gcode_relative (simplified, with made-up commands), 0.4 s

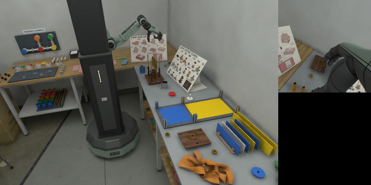R 166 -548 327, 28 -1 -96, 8 -100 3, 84, tips 20 7 149, 31 111 150, 8 109 150, -13 48 80. Base. Camera -1583 -135 885, 83 -11 -54, -17 -98 -7

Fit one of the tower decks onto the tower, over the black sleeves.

G91 G1 X12.4 Y-90.9 Z23.8 A-0.1 B5.5 C3.3 S59.3
M100 (thumb) -0.1 5.4 -0.1
M100 (index) 0.4 -14.2 -0.1
M100 (middle) -0.1 -8.3 -0.2
